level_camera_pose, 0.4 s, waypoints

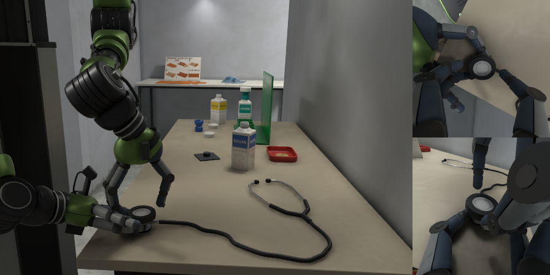R -126 325 597, 96 25 13, 20 -28 -94, 60, tips 0 -19 145, 12 104 128, -12 13 143. L -125 290 597, -1 100 -1, 87 1 49, 64, tips 0 42 145, 12 -40 146, -12 -40 146. Base. Camera 344, 0 25 97, 100 -1 0
R468581399596525513520472406060t500500500i500500500m500500500 L469573399499600499587501549064t500500500i500500500m500500500 B500500500

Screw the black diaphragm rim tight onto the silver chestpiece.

R468581399596525513520472406045t500519492m500478489 L469572399499600500493500600064
